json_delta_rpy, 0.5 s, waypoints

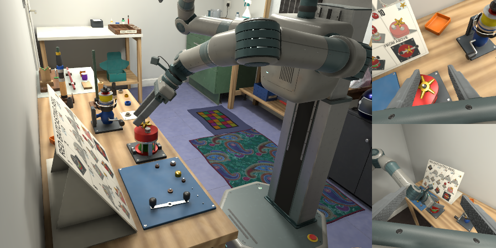R 458 -266 497, 62 66 -42, 65 -73 -20, 128. L 679 -69 111, 61 -19 -77, -31 -95 -1, 65. Base. Camera 953 869 575, -40 -80 -45, -91 42 5

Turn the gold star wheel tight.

{"right": {"position": {"x": -0.4, "y": -1.0, "z": -0.1}, "rotation": {"roll": 0.0, "pitch": -0.1, "yaw": 0.0}}, "left": {"position": {"x": -2.9, "y": -11.7, "z": 0.1}, "rotation": {"roll": -0.4, "pitch": 0.0, "yaw": -0.5}, "grip": 0.50}, "base": {"forward": 0.1, "left": 0.1, "turn_left": -0.1}}
